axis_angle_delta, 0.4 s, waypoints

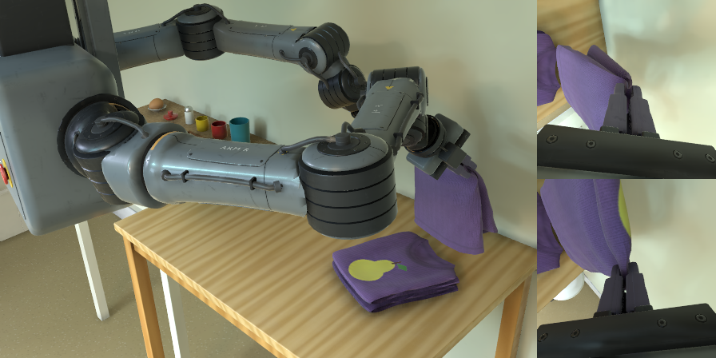R 617 -352 272, 76 0 -65, 64 -9 76, 8. L 638 -209 272, 75 -19 -64, 63 -10 77, 8. Base. Camera -162 -980 777, 45 76 -47, 85 -53 -5

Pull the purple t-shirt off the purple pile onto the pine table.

right position: 2.7 -0.5 0.6; rotation: -0.17 -0.98 0.15 1.6; gripper: 0.7
left position: 2.6 -0.4 0.6; rotation: -0.14 -0.90 0.41 1.3; gripper: 0.7
base: 0.0 0.0 0.0
